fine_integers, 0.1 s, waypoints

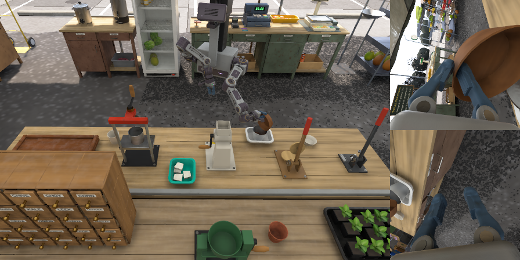R 247 62 232, 13 28 -95, -41 -86 -31, 26. L 329 499 222, -75 63 -18, 18 -6 -98, 3. Base. Camera 1671 564 1247, -66 -30 -69, -42 91 1
24692,6237,23223,-27629,6267,-879,2600,32899,49904,22225,-15926,-8159,5816,319,0,0,0

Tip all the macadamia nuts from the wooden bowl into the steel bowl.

24754,6234,23242,-27640,6210,-838,2600,32329,50411,22287,-16512,-8421,5679,45,-27,-2,-1
